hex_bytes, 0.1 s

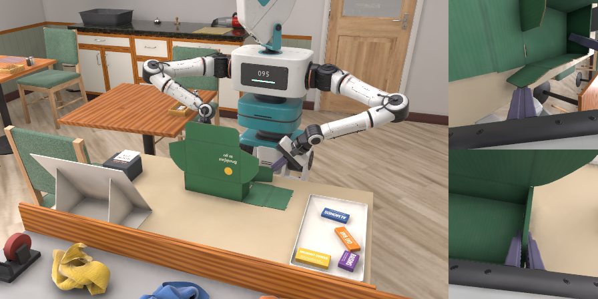R -125 815 1398, -19 89 -43, -93 -2 37, 9. L 175 807 1386, -59 76 26, -72 -65 27, 0. Base. Camera 845, 0 45 89, 100 1 0

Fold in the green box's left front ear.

800800800800800800F5C8937E87D681F803803FF9800800800
